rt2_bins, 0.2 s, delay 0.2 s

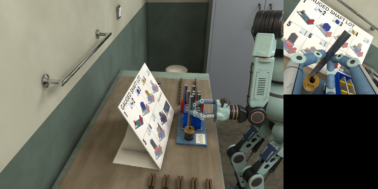R 514 211 163, 94 -33 1, -33 -94 0, 8, tips 0 -20 146, 1 6 144, -9 5 142. Base. Camera 873 1106 750, -15 -87 -47, -98 18 -3

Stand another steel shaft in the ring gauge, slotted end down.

0 128 128 127 120 135 128 234 128 128 128 129 127 128 128 128 128 128 128 128
